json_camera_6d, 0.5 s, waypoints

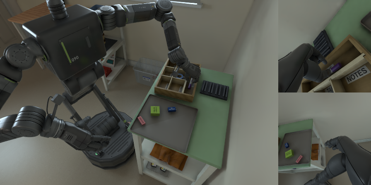R -157 138 608, 37 0 93, 71 64 -28, 96, tips 15 -12 123, 21 106 124, 4 106 125, -13 107 122, -28 104 102. L 317 -70 978, 15 45 88, -93 -25 28, 7, tips 15 -32 124, 15 -62 125, 7 -45 62, -10 -42 56, -22 -42 51. Base. Camera 1565, -5 -67 -74
{"right": {"position": [-0.157, 0.138, 0.608], "rotation": [0.596, -0.765, -0.244, 0.711, 0.644, -0.283], "gripper": 0.096, "thumb": [0.015, -0.012, 0.123], "index": [0.021, 0.106, 0.124], "middle": [0.004, 0.106, 0.125], "ring": [-0.013, 0.107, 0.122], "little": [-0.028, 0.104, 0.102]}, "left": {"position": [0.317, -0.070, 0.978], "rotation": [-0.344, 0.859, -0.380, -0.927, -0.246, 0.283], "gripper": 0.007, "thumb": [0.015, -0.032, 0.124], "index": [0.015, -0.062, 0.125], "middle": [0.007, -0.045, 0.062], "ring": [-0.010, -0.042, 0.056], "little": [-0.022, -0.042, 0.051]}, "base": [0.000, 0.000, 0.000]}

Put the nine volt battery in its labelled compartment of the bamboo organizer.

{"right": {"position": [-0.157, 0.138, 0.608], "rotation": [0.596, -0.765, -0.244, 0.711, 0.644, -0.284], "gripper": 0.096, "thumb": [0.015, -0.012, 0.123], "index": [0.021, 0.106, 0.124], "middle": [0.004, 0.106, 0.125], "ring": [-0.013, 0.107, 0.122], "little": [-0.028, 0.104, 0.102]}, "left": {"position": [0.316, -0.078, 0.970], "rotation": [-0.344, 0.858, -0.380, -0.927, -0.246, 0.283], "gripper": 0.008, "thumb": [0.015, -0.030, 0.124], "index": [0.015, -0.063, 0.125], "middle": [0.006, -0.043, 0.069], "ring": [-0.010, -0.040, 0.063], "little": [-0.022, -0.040, 0.057]}, "base": [0.000, 0.000, 0.000]}
